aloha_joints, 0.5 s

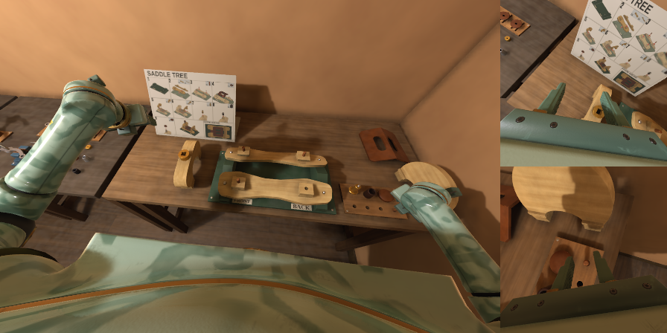R joints -7 44 -3 101 35 -91 -78, 369 -528 70, 28 -49 -82, -86 -50 0, 36. L joints 17 52 -9 122 67 -111 -95, 465 404 274, 58 23 -78, 37 -93 0, 66. Torso joints 487. Base. Camera 96 8 651, 54 6 -84, 11 -99 0
[0.294, 0.908, -0.163, 2.138, 1.165, -1.942, -1.664, 0.60, -0.128, 0.760, -0.055, 1.765, 0.619, -1.582, -1.366, 0.33, 0.487, 0.000, 0.000, 0.000]

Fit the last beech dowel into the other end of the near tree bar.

[0.294, 0.909, -0.163, 2.138, 1.165, -1.942, -1.664, 0.60, -0.113, 0.737, -0.115, 1.666, 0.532, -1.462, -1.375, 0.33, 0.487, 0.000, 0.000, 0.000]
